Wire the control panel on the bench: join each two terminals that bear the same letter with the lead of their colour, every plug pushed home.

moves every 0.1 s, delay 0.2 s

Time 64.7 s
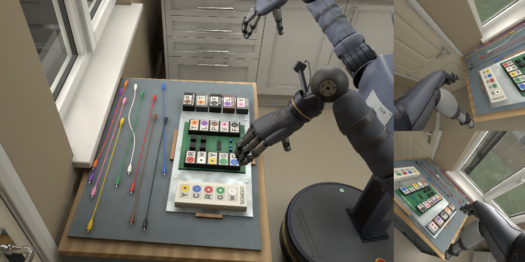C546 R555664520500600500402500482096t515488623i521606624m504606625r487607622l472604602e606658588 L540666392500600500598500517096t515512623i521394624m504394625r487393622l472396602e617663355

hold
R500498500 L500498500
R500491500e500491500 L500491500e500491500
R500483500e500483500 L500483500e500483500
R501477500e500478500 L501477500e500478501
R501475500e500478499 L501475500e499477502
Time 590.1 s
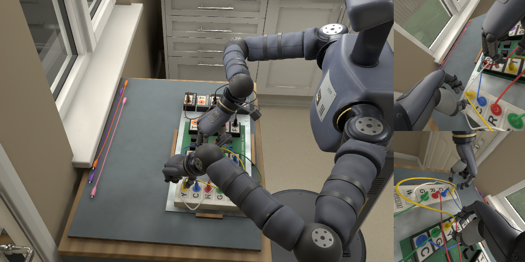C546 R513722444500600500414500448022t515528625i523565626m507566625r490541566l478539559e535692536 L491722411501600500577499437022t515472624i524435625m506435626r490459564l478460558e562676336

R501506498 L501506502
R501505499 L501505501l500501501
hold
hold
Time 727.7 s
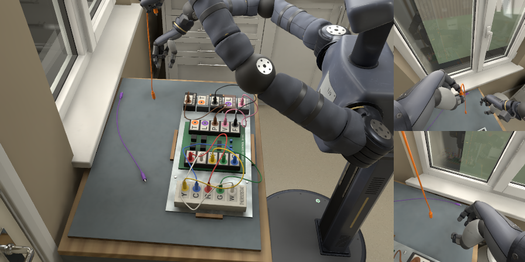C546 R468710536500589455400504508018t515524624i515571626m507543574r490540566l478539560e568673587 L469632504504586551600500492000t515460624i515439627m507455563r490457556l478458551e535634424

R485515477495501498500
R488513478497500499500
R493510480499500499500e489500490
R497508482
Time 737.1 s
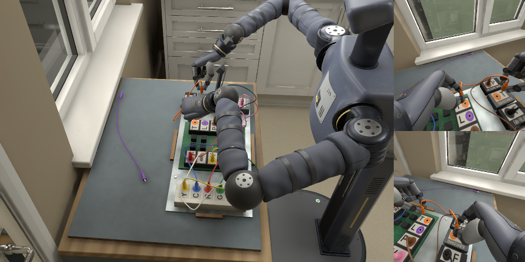C546 R504719516495586449400498507000t515535624i516555625m506545563r490542556l478542551e588676596 L498719483504586551600500492000t514460624i515438627m507455563r490457556l478458551e530684376

R500504499 L501503501
hold
hold
L500500500
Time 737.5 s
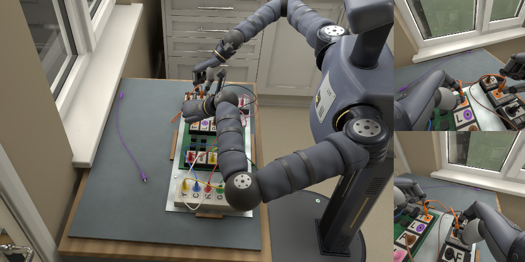C546 R504723515495586449400498507000t515535624i516555625m506545563r490542556l478542551e587677596 L499723485504586551600500493000t515460624i515438627m507455563r490457556l478458551e530687377

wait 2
R501502500501500501500 L502502500500500505500
R501505500501500502500 L504504500500500510500
R501506500500500502500 L504506500500500511500
R500506500500500502500 L503506500500500508500
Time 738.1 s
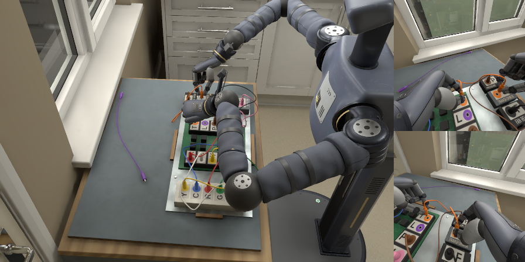C546 R504723515494586450400498507000t515535624i516555625m506545563r490542556l478542551e587677596 L499723485501586551600503492000t515460624i515438627m507455563r490457556l478458551e530688377

R500506500 L502506500500500505500
R500506500 L501505500
R500504500 L500505500
R500503500 L500504499
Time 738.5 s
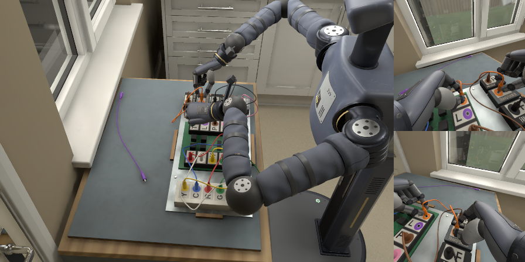C546 R504726515492586450400495507000t515535624i516555625m506545563r490542556l478542551e588678596 L500726485491586551599515492000t515460624i515438627m507455563r490457556l478458551e531691377

R500503500 Lt501486495i503516495
Lt500484494i503518494
Lt500482493i503520493
Lt501480492i503522492
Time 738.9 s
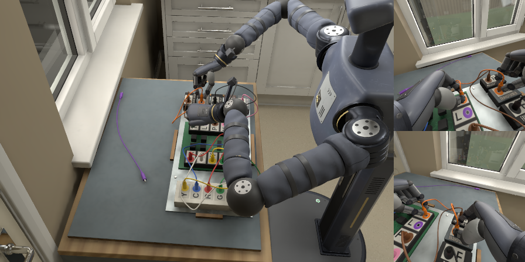C546 R504727515492586450400495507000t515535624i516555625m506545563r490542556l478542551e588678596 L500727485490585551598516492000t515460624i515438627m507455563r490457556l478458551e531692377

L500503500t502477490i504525490
R500504500 L500504500t503476490i505526490
R500506501 L500505500t502476490
R500507501 L498506500t505478490
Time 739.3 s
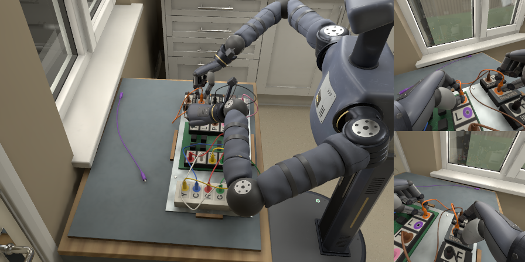C546 R504727515492586450400495507000t515535624i516555625m506545563r490542556l478542551e588678596 L500727485490585551598516492000t515459624i520439627m507455563r490457556l478458551e531693377

R500508501 L498509500t510477490i504525490
R500507501 L499509499
hold
R500506501501500499500
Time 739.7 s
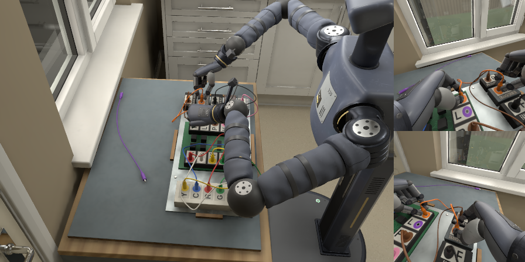C546 R504728515491586450400494507000t516535623i516555625m506545563r490542556l478542551e588679596 L500727485490585552598516492000t511459624i515439627m507455563r490457556l478458551e531693377

hold
hold
hold
Lt503476490
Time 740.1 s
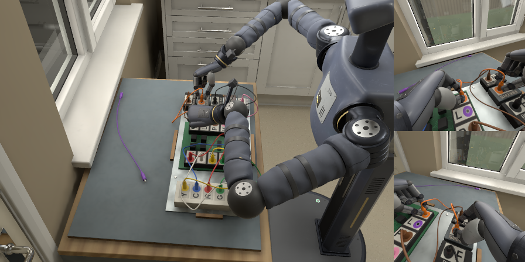C546 R504728515491586450400494507000t516535623i517555625m506545563r490542556l478542551e588679596 L500728484490585552598516492000t515459624i515439627m507455563r490457556l478458551e531694376

Rt501519493r500501500
R499505500t501518494i503481492
hold
R499506500t501517494i502482492
hold
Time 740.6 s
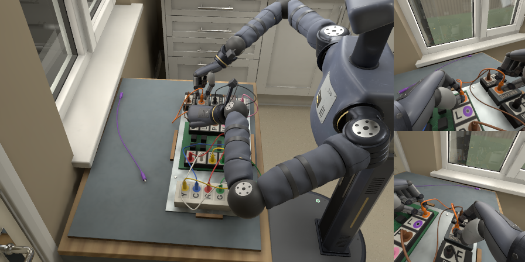C546 R504728515491586450400494507000t516535624i517555625m506545563r490543556l478542551e588679596 L500728484490585552598516492000t515459624i515439627m507455563r490457556l478458551e531694376

R499506501t501516494i502483493
Ri503483493
R499506501
Rt500516495
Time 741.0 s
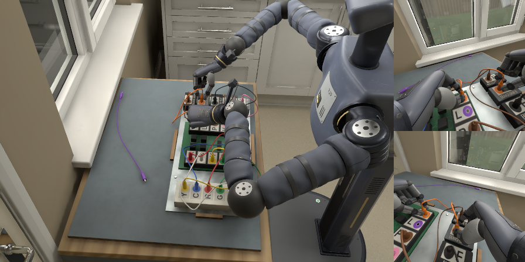C546 R504728515491586450400494507000t516535624i517555625m506545563r490543556l478542551e587679596 L500728484490585552598516493000t515459624i515439627m507455563r490457556l478458551e531694376

Ri503484494
hold
Rt500512496i502488495 Lt502482493i503520493
R499504500t500504499i500495498 L499504501t501494498i501507498
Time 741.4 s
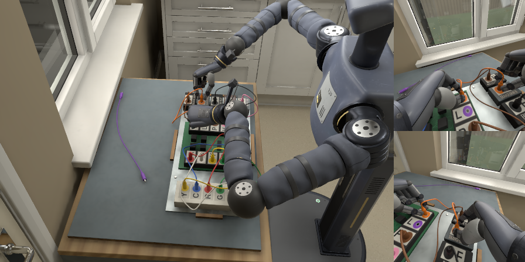C546 R504728515491586450400494507001t516534624i516555625m506545563r490543556l478542551e587679596 L500728484490585552598516493000t516459624i516439627m507455563r490457556l478458551e531694376

R499502500t500499500i499500500 L499502501t500501500i500499500
R499501501t500497500i499502500 L499501501t500502500i500498500e499496500
Rt500497500i499503500 Lt500503500i500498500
R499500500t499497500i499504500 L499500500t500504500i500497500
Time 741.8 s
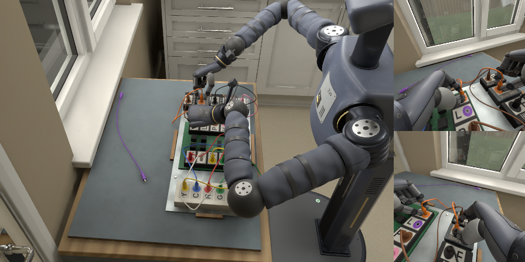C546 R504729515492586450400495507002t516533624i517557626m506545563r490543556l478542551e587679596 L500728484490585551598516492000t516460624i516437627m507455563r490457556l478458551e531693377

R500499500 Lt500510500i499496499m500500502r500502504l501502503
R500498504i499504500m500499503r500499502l500499502 L500498495t500508500i500499499m500501507r500501503l500501503
R501497510t499500500m500500504r500497504l501498503 L502497490i500501499m500501505r500502507l501502505
R502496514m500497505r500498506l501498506 L503496486i500503499m500502505r500501504l501501503
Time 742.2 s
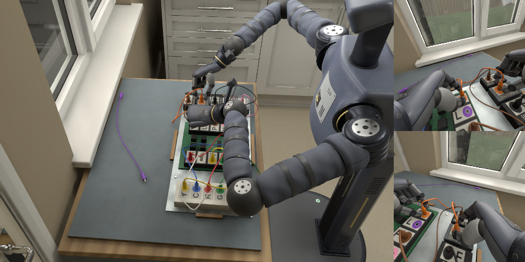C546 R504729515492586450400495507008t516530624i516560626m506545563r490543556l478542551e587679596 L500728484491586551599515492006t515465625i515434627m507455563r490457557l478459551e531692377

R503494516502498500500i500501500m500499507r500499503l500499504 L503495484498502500500m500501504r500500504l500500502
R502492513506494501500m500500505r500500502 L500492487494506500500r500500502l500500502
R501489507509490502500m500501504r500500502l500500502 L498489493491510501500r500500502
R500488504511487502500 L496488496488512501500m500499502r500500502e495471499
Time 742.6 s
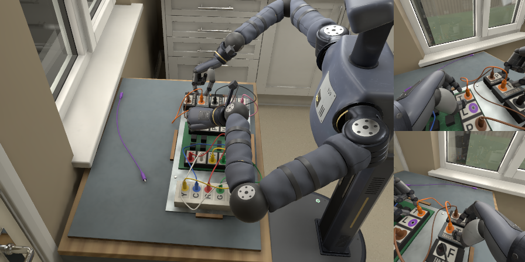C546 R505727521493587451400495506008t515530624i515563626m507542569r490540562l478540556e592677597 L501726479491586550598515491009t515470624i515435626m507458571r490459563l478460556e533691371

R500487504512486501500m500500502r500500502 L497488497487513501500r500500502l501500502
R500487503513486501500r500500502l501500501 L497487497487513501500r500501501
R500487503513486502500r500500502 L497487497487513501500m499500501r500501501
R500487503513486502500l500500501 L497487497487513502500
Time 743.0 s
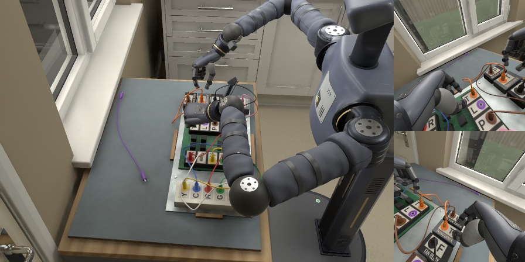C546 R505722524498593465401493487009t515530624i515564626m507543573r490540564l478540558e591675597 L500722476497593536595514472009t515470624i515436625m507457573r490459565l478461558e531680370

R500487503513486502500 L497487498487513502500
R500487502513486502500 L497488498487513501500
R500488502512487502500 L497488498487513501500
R500490503510489501500 L497490497489511501500
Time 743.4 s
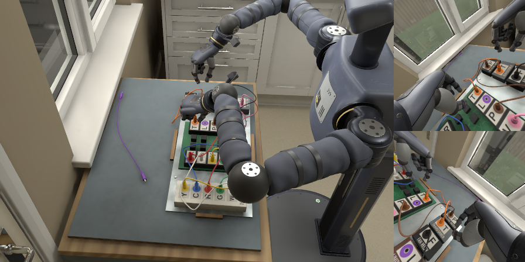C546 R505717526501599484406495466009t515530624i515564626m507543574r490540566l478539559e588672596 L499716474500598517587508452009t515470624i515436625m506457574r490460566l479460559e530670373

R501492502508492501500 L498493498492508501500
R501495501505495501500 L499496499496504501500
hold
hold
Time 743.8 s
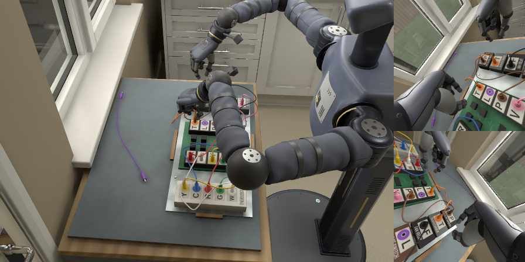C546 R505712527500600499413499450009t515530624i515564626m507543574r490540566l478539559e584670595 L497712472500600501578501438009t515470624i515436625m506457574r490460566l479460559e529664376

L500500500500500500500
hold
Lt499504501i500494501m500500504
Lt499517502i501481502m499497520
Lt500531501i504469501m499476542
Lt500535498i506467498m499445544
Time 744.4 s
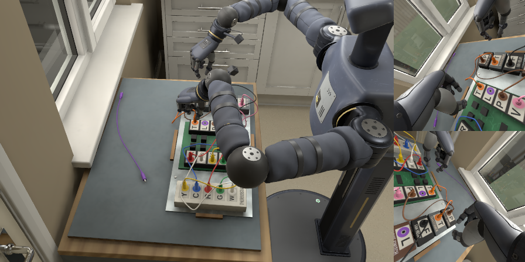C546 R505712528499600501414500449009t515530624i515564626m507543574r490540566l478539559e584670595 L497712472500600500578500437013t515473625i515432626m506457577r490460566l479460559e529663376

Lt501525496m501447527
Li505490497m501462507
Lm501484500
hold
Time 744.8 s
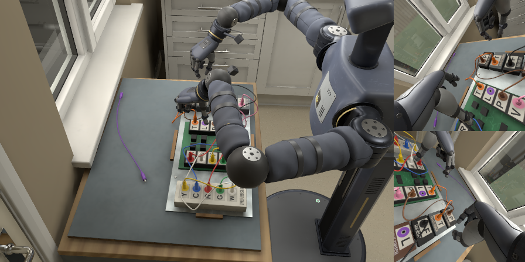C546 R505712528499600501414500449009t515530624i515564626m507543574r490540566l478539559e584670595 L497712472500600500578500437095t515510624i521396625m505404626r490460566l479460559e529663376

hold
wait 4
Rt500496501i500505501m499500504
Rt500485503i500519502m499503519
Rt500470502i502530501m498522541
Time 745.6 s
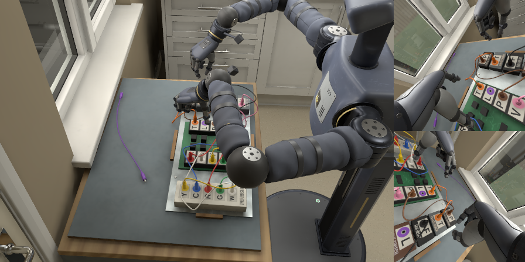C546 R505712528499600501414500449009t515530624i515564626m507543574r490540566l478539559e584670595 L497712472500600500578500437096t515512623i524398626m506394625r490460566l479460559e529663376

Rt500465498i505532498m498547545
Rt500474496i506523496m501558529
Ri506512497m502539508
Rm502520500
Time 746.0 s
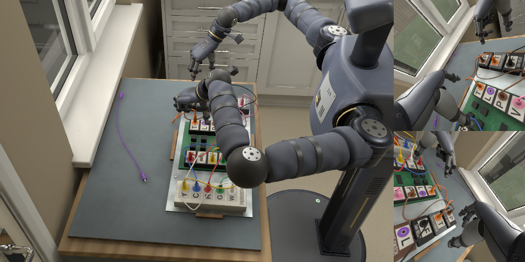C546 R505712528499600501414500449063t515501626i517594627m504564617r490540566l478539559e584670595 L497712472500600500578500437096t515512623i524398626m506394625r490460566l479460559e529663376

hold
Rm500503500
hold
hold
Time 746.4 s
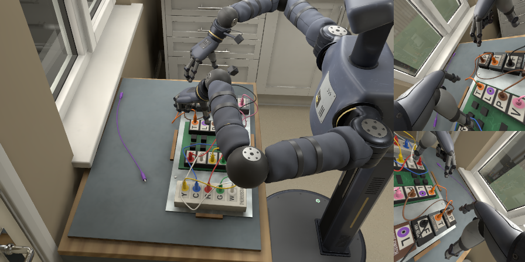C546 R505712528499600501414500449096t515488623i523605624m506606626r490540566l478539559e584670595 L497712472500600500578500437096t515512623i524398626m506394625r490460566l479460559e529663376

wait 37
Ri500499501m500499500 Lt500498501i500499500
Rt500508501i500490501m500491500 Lt500485502i500507500m500509500
Rt500511501i500488501m500488500 Lt500483502i500510500m500512500
Rt500513501i501488500m500488500 Lt500487500i500510499m500511499
Rt500512500i501489500m500488500 Lt500492500i500510500m500511500
Rt500512500i500489500m500488500 Lt500489500i500511500m500512500
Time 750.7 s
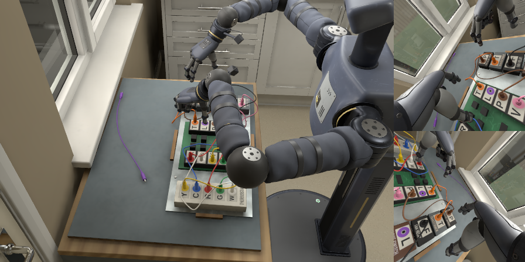C546 R505712528499600501414500449087t515495624i523596626m506598625r490540566l478539559e584670595 L497712472500600500578500437081t515500625i523405626m506402626r490460566l479460559e529663376

Rt500512500i500488500m500488500 Lt500487500i500512500m500512500
Rt500512500i500489500m500488500 Li500511500m500512500
Rt500511500i500488500m500488500 Lt500491500i500512500m500512500
Rt500510500i500488500m500488500 Lt500491500i500512500m501512500
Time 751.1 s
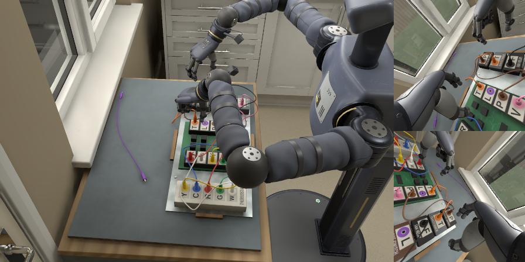C546 R505712528499600501414500449057t515510624i524581626m506583626r490540566l478539559e584670595 L497712472500600500578500437054t515486625i523419626m506417625r490460566l479460559e529663376

Rt500509500i500494500m500495500 Lt500491500i500506500m501510500
Rt500505500i500495500m500494500 Lt500496500i500504500m500505500
Rt500504500i500498500 Lm500501500
Rt500501499m500499499 Lt500495498i500505499m500502499r500500499l500500499
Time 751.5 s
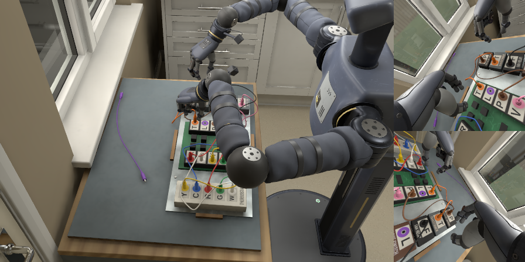C546 R505712528499600501414500449030t515523625i524567626m506569626r490540566l478539559e584670595 L497712472500600500578500437028t515475625i524433626m507432625r490460566l479460559e529663376

Rt501506499i499497499m500497499r500500499l501500499 Lt500498500i500501500m500501500r500499500l500501500
R499501499t500502500i500500499m500499500r500500501l501500500 L500502501m500501500r500499500
R498504497r500500501 L500504503r500500501l500500501
R498507494i500501500e495498498 L499507506e498500505
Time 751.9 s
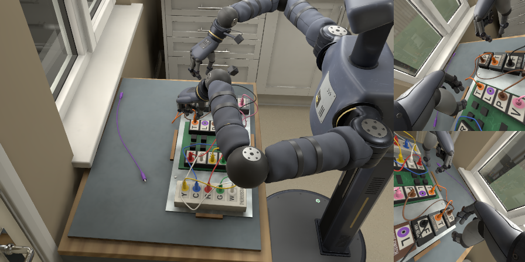C546 R505712528499600501414500449023t515527624i524565625m506566625r490540565l478539559e584670595 L497712472500600500578500437021t515471624i524436625m507434625r490460566l479461559e529663376

R497510492 L498510508
R496511491499500500500i500500501 L498511509
R496511491 L498511509r500500499
R496511490 L498511509
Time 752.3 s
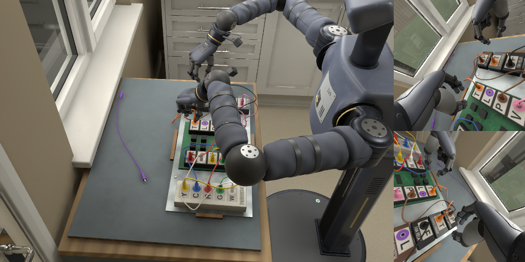C546 R504714525499600501414500449022t515528624i523565625m506565625r490540566l479539559e582670594 L497715475500600500578500437022t515472625i524435626m506434625r490460567l478461560e528664379

R496511490500501500500 L498512509
R498510490 L500510510500500499500
R500507489 L502507511
R502505488 L504505512
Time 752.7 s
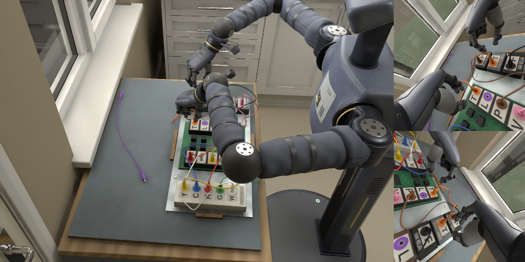C546 R502720521500600500414500449022t515528624i524565626m506565625r490540566l479539559e578671592 L496720479500600500578500437022t515472625i524435626m506434625r490460566l478461560e527667383

R504503486 L506503513
R504504488 L505503510
R503506492 L504505507
R502507496 L502507504
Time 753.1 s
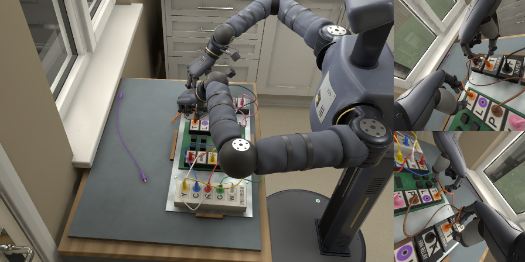C546 R503722516500600500414500449022t515528624i524565626m506565625r490540566l479539559e575672591 L497722484501600500578499437022t515472625i524435626m506434625r490460566l478461560e525668388

R501506498 L501506502
L501504500
R500501500 L501502500
L500501500
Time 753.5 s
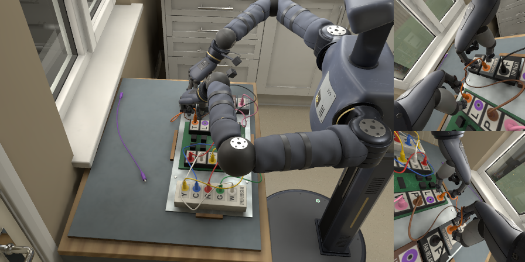C546 R504725514500600500414500449022t515528624i524565626m506565625r490540566l479539559e574673590 L498725486500600500578500437022t515472625i523435626m506434625r490460566l478461560e525670390

Li501499499
hold
hold
hold
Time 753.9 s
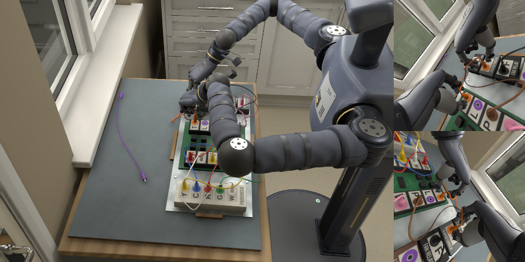C546 R504725514500600500414500449022t515528624i524565626m506565625r490540566l479539559e574674590 L498725486501600500578500437022t515472625i524435625m506434625r490460566l478461560e525670390

hold
L500500502i500499501
R500500501t500504500i500495500m500496500 L500500503t500494499i499501501m500504500
Rt500505500i500494500m500495500 L500500503t500493499i499503500m500505500
Rt500505500i500494500m500495500 Lt500494500i500505500m500505500
Rt500504500i500493500m500495500 Lt500496500i500504500m500505500
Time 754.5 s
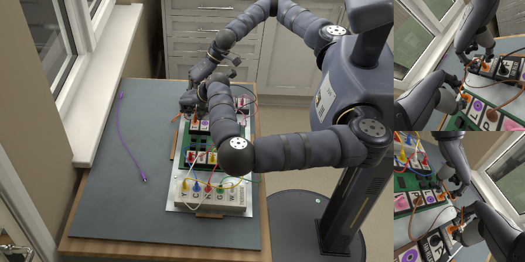C546 R504725514500600500414500449020t515529624i524564626m506564625r490540566l479539559e574674590 L498725487501600500578500437021t515471625i524435625m507435625r490460566l478461560e525670390

Rt500504500i500493500m500495500 Lt500502500i500504500m500505500
Rt500504500i500493499m500495500 Li500504500m500505500
Rt500501500i500493499m500495500 Li500504500m500505500
Rt500499500i500496500m500495500 Li500505500m500505500
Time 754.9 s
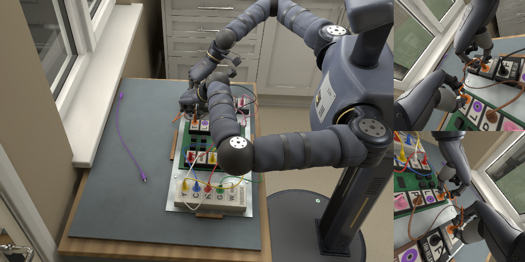C546 R504725514500600500414500449007t515535624i524555626m506557625r490540566l479539559e574674590 L498725487501600500578500437010t515466625i524440625m507442625r490460566l478461560e525670391

Ri499499500m500495500 Li500505500m500505500
Rm500495500 Li500505500m500505500
Rt500504499i499497499m500499499 Li500506500m500505500
Rt501509498i499495498m500498498r500500498l500500499 Li500506499m500501500
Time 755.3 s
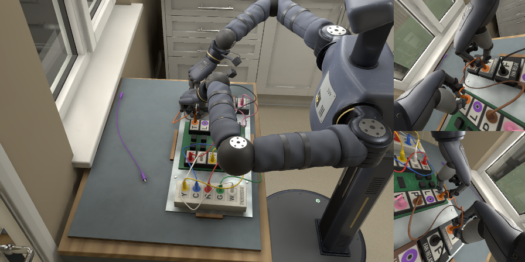C546 R504725514500600500414500449002t515534625i524551626m506551626r490540566l479539559e574673590 L498725487501600500578500437007t515468624i524445626m507448625r490460566l478461560e525670391

Rt502513496i499493497m500497497r500500497l500500497 Lt500497499i500502499m500502499
Rt502511497i499495498m500497499r500500497 Lt500491498i499502499m499504498r500500499l500500499
Rt501509498m500498499r500500497l500500497 Lt500490498i499502499m499505498r500500497l501500497
Rr500500497
